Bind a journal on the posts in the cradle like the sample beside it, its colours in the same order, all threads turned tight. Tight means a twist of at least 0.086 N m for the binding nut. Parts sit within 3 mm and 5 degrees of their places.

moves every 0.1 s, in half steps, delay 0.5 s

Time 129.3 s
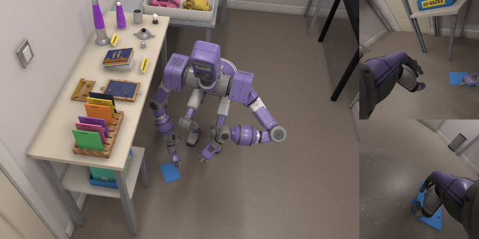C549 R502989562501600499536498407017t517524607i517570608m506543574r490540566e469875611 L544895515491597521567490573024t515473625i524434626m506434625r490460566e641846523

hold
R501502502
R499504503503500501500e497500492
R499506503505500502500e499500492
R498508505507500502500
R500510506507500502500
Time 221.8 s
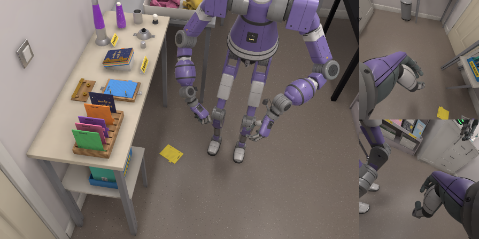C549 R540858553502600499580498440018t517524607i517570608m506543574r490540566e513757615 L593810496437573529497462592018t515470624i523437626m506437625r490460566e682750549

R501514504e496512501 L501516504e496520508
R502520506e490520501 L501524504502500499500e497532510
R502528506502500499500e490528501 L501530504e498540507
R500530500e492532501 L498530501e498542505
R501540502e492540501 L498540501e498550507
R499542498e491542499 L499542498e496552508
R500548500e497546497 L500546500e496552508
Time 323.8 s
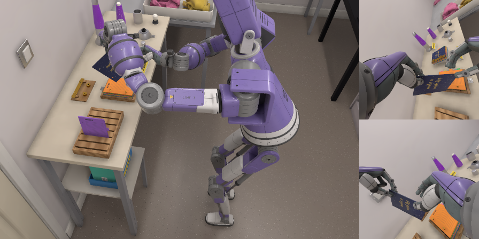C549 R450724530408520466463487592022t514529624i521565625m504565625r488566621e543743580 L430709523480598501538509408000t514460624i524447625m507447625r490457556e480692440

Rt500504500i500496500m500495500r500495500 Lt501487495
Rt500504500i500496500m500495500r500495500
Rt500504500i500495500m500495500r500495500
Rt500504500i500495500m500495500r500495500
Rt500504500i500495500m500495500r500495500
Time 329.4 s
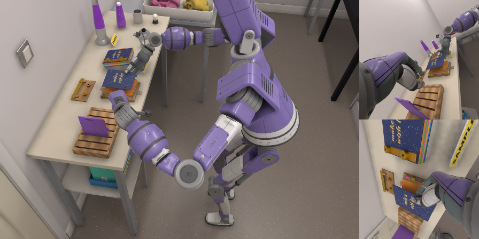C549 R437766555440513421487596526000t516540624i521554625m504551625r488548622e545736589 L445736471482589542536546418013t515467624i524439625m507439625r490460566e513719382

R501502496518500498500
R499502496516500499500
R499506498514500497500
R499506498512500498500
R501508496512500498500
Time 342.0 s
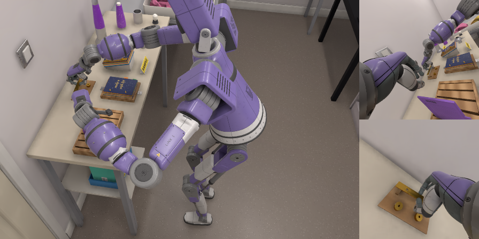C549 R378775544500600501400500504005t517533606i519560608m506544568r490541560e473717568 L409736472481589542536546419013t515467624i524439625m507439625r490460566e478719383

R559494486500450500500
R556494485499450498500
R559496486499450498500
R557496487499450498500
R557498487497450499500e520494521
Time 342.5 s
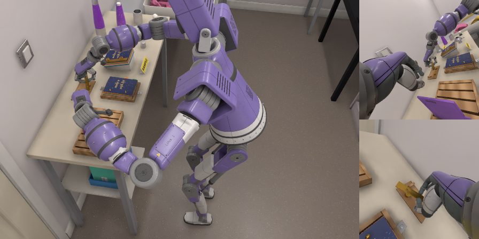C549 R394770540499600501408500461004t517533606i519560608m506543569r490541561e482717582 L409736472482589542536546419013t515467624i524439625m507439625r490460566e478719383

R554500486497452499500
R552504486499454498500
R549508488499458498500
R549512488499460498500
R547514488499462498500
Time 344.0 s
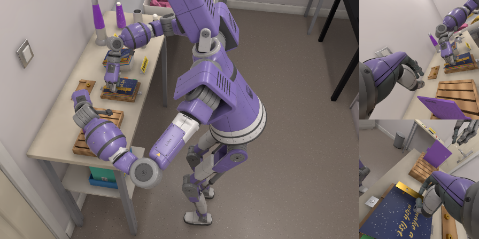C549 R428773532499600500483500401004t517532606i519560608m506543569r490541561e493719591 L409736472482589542536546419013t515467624i524439625m507439625r490460566e478719383

R500510500500500506500
R500512500
R500514500
R500514500
R500512500
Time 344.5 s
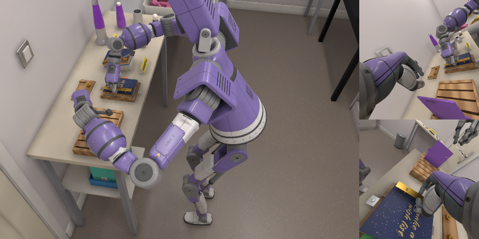C549 R428774532498600500484500401004t517532606i519560608m506543569r490541561e493719591 L409736472482589542536546419013t515467624i524439625m507439625r490460566e478719383

R500508500
hold
hold
Rt500501499i500498499
Rt499500500i500499500
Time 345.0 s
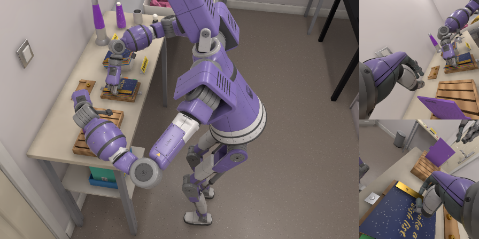C549 R427778532496600500484499401004t517532606i519560608m506543569r490541561e494721591 L409736472482589542536546419013t515467624i524439625m507439625r490460566e478719383

Rt500499500i500501500
Rt500498500i500502500
Rt500497501i500503500
Rt500496501i500504500
Rt500493501i499508500m500500502r500500502
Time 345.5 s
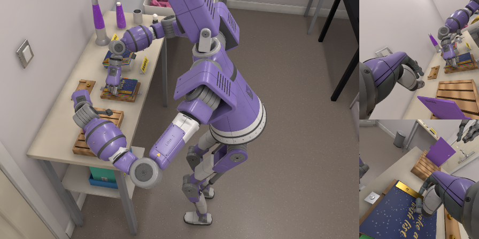C549 R427778532496600500484499401004t517532606i518560608m506543569r490541561e494721591 L410736472482589542536546419013t515467624i524439625m507439625r490460566e478719383

Rt500493501m500500504r500499504
Rt500494500i499503500m500500504r500499504
Rm500500503
R500496500
R500488500r500500501
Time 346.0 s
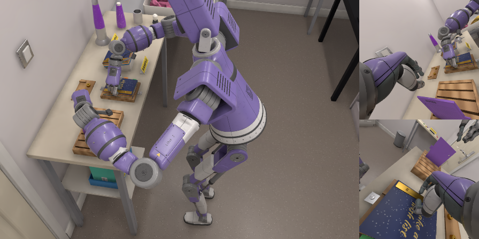C549 R427778532496600500484499401011t517528607i518565607m506543569r490541561e494721591 L410736472482589542536546419013t515467624i524439625m507439625r490460566e478719383

R490472501t500501500m500500501
R476454504t500503500e483476500
R468448505
R468456505
R478472503
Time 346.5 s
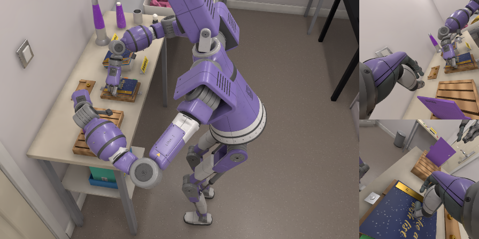C549 R428777532496600500484499401018t517522607i517568607m506543574r490540565e494721591 L409736472482589542536546419013t515467624i524439625m507439625r490460566e478719383

hold
R498498501
hold
hold
Rt500500501i500501503m500500501
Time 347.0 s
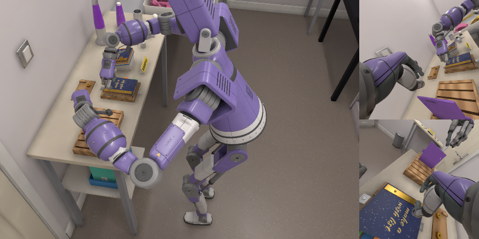C549 R421766533496600500484499401016t517525607i517568607m506543574r490540566e489716590 L409736472482589542536546419013t515467624i524439625m507439625r490460566e478719383

Rt500495508i499509511m499501511
Rt502481517i501522517m499511532
Rt499469515i504529513m499539546
Rt499472507i506525504m501559536
Rt497482500i503513499m501550516
Ri503505499m501525502
Rm501509499
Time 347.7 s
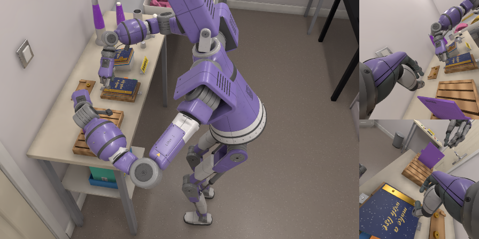C549 R421766533496600500484499401022t518522612i517575616m505543582r490540566e489716589 L409736472482589542536546419013t515467624i524439625m507439625r490460566e478719383

hold
R496500499500502500500t499505501i501492501m500495500
R489500499500508500500t499511501i500488501m500488500
R481500500498516501500t500515501i500489500m500488500
R469500502497524499500t500512500i500489500m500488500
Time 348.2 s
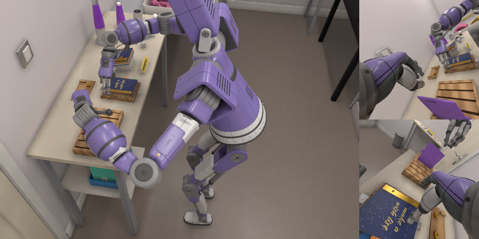C549 R421766533496600500484499401096t516489623i523606624m506604626r490540566e489716589 L409736472482589542536546419013t515467624i524439625m507439625r490460566e478719383

R460500501499530498500t500511500i500488500m500488500
R456500500500532500500t500512500i500488500m500488500
R456500500500534500500t500512500i500489500m500488500
R454500501499534498500t500510500i500488500m500488500
R456500500499534498500t500509500i500495500m500489500
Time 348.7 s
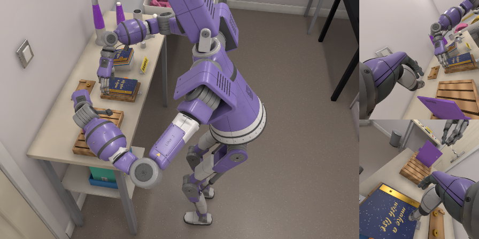C549 R418766533496600500476499403076t515502625i523592625m506594625r490540566e488716589 L409736472482589542536546419013t515467624i524439625m507439625r490460566e478719383

R456500500500534500500t500503500i500495500m500495500
R460502501500532500500t500503500i500497500m500497500e485492488
R463506502500528500500t500501500i500499500
R466512501500524500500t500506499i500497499m500496499r500500499
R470516500500522500500t500501500i500499500m500499500r500500501
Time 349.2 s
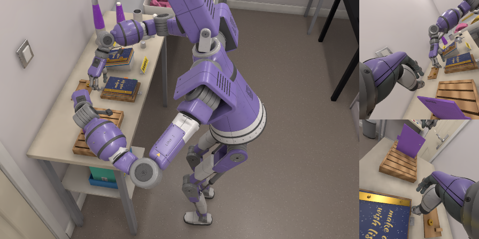C549 R405766533498600500446499416038t515520625i524573626m506573625r490540566e484716585 L410736472481589542536546419013t515467624i524439625m507439625r490460566e478719383

R473516501500520500500t500506499i500496499m500497499r500500499
R475516500500520500500t500499500i500500501m500501500r500500501
R473516501500520500500t500499500i500501500
R473518501500520500500
R475516500500520500500
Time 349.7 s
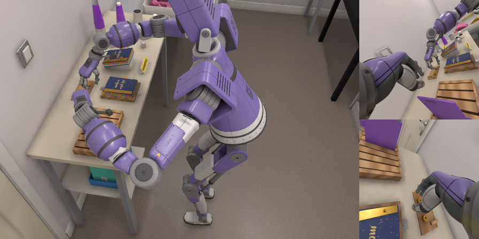C549 R396768534499600500427499432029t515525624i524569625m506568625r490540566e480715580 L409736472481589542536546419013t515467624i524439625m507439625r490460566e478719383

R477516500500520500500
R479512501500516500500
R485510501500512500500
R492506501
hold
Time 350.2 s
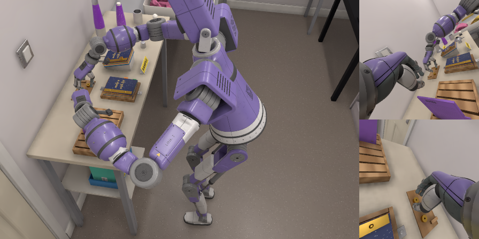C549 R389772534500600500416499445030t515524624i524569625m506569625r490540566e477717575 L409736472481589542536546419013t515467624i524439625m507439625r490460566e478719383

hold
R500500500500502500500
hold
hold
hold
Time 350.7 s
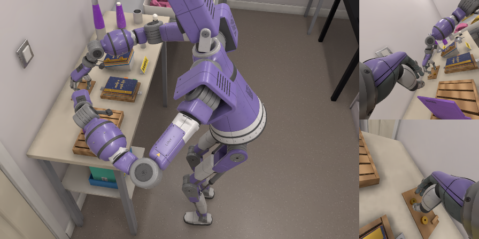C549 R385775534500600500411500455030t515524624i524569625m506569625r490540566e475717572 L409736472481589542536546419013t515467624i524439625m507439625r490460566e478719383

R500506500
R500514500
R500524500
R498528501503500501500t500502500i500498500m500498500
R498524501t500504500i500496500m500496500
R500516500t500504500m500496500
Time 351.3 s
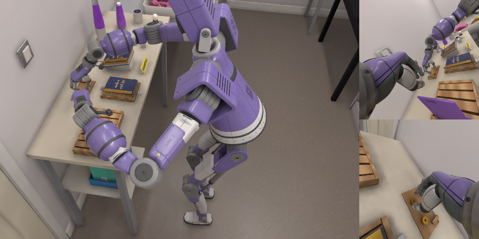C549 R385775534500600499411500455030t515524624i524569625m506569625r490540566e475717572 L409736472482589542536546419013t515467624i524439625m507439625r490460566e478719383

Rt500504500i500496500m500496500
R499504498t500504500i500496500m500496500
Rt500504500i500496500m500496500
Rt500504500i500496500m500496500
Rt500499500i500496500m500496500
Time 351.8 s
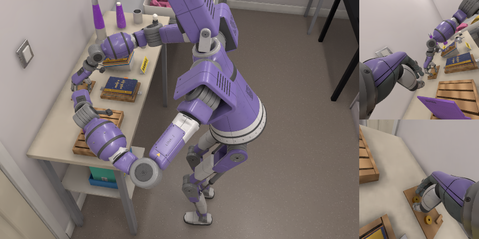C549 R385781534500600501411500455024t515527624i524567625m506566625r490540566e475720570 L409736472482589542536546419013t515467624i524439625m507439625r490460566e478719383

Rt500501500i500499500m500499500
R501500502t501507498i499498499m500498499r500500499
Rt501514496i499497498m500497498r500500497
Rt501515495i499494498m500495497
R499498498t501513496r500500497
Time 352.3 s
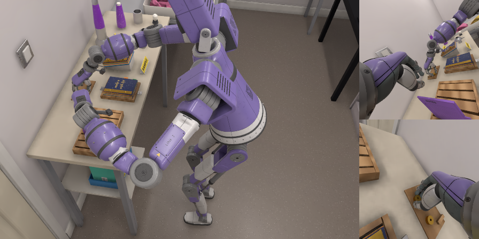C549 R385782534499600501411500455015t515530625i524561626m506560625r490540566e475720569 L410736472481589542536546419013t515467624i524439625m507439625r490460566e478719383

R499492498i499492498m499494498r500500497
R502482499500496500500r500500497
R509466501500490500500r500500497
R515450501500480500500e505476526
R525448500500464500500r500501497e505474528
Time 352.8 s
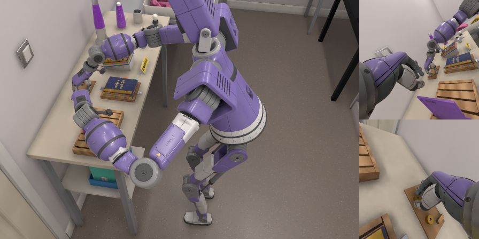C549 R385782534500600501411500455013t515533624i524562625m507560625r490540563e475720570 L409736472482589542536546419013t515467624i524439625m507439625r490460566e478719383

R536456500499448498500
R544472500499436498500
R548482498499430498500r500501498
R551488500499428498500
R551488500500428500500
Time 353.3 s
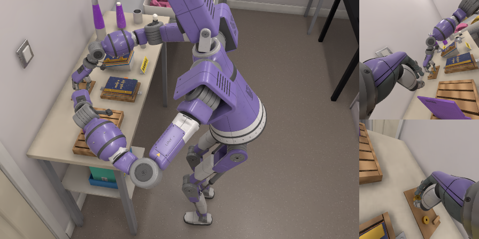C549 R387773534499600501416500446012t515533624i524561625m506559625r490540559e476716574 L409736472481589542536546419013t515467624i524439625m507439625r490460566e478719383

R552490499500426500500
R551492500499428498500
R551500500499428498500
R548506498499428498500
R546514499501434497500e485494480
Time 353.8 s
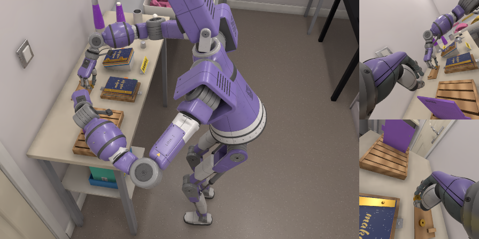C549 R401767534499600501467500406012t515533624i524561625m506559625r490542556e477715576 L409736472482589542536546419013t515467624i524439625m507439625r490460566e478719383

R542516498501442497500e488494483
R532514500501456497500
R521508499500470500500
R511504501
R504502501501496497500
